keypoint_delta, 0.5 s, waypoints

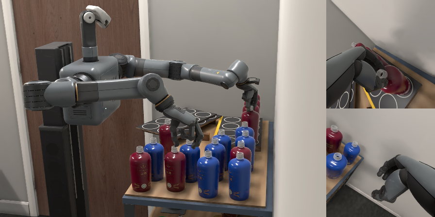R 56 528 1338, 0 100 0, 98 0 -21, 40, tips 17 18 124, 26 75 125, 6 75 124, -13 40 67. L 381 600 1938, 0 100 0, -56 0 -83, 20, tips 17 -27 123, 25 -65 124, 6 -62 125, -13 -42 57. Base. Camera 803, -1 29 96, 100 3 0

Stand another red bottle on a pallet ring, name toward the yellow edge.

R500500500t500500500i500500500m500500500r500500501 L490453463480500489520500511t500510500i501490500m500487500r500501505 B500500500
